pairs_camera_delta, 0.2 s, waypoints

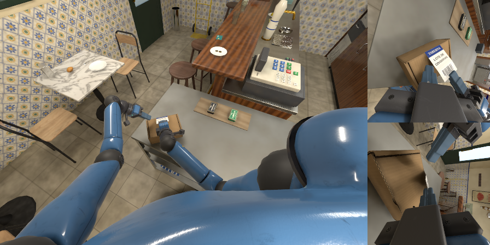R -125 1 810, -24 -42 87, -14 -88 -46, 0. L -220 -31 843, 65 32 69, 75 -15 -64, 0. Base. Head -17 57. Camera 834, 0 -55 -83

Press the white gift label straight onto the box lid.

R: position x=+6 y=+39 z=+26 rotation rx=-2.4 ry=+0.5 rz=-0.5 grip=+1 | L: position x=+71 y=-5 z=+37 grip=+1 | base forward=-1 left=+0 turn_left=+0.0 | head pan=+0.4 tilt=+0.0
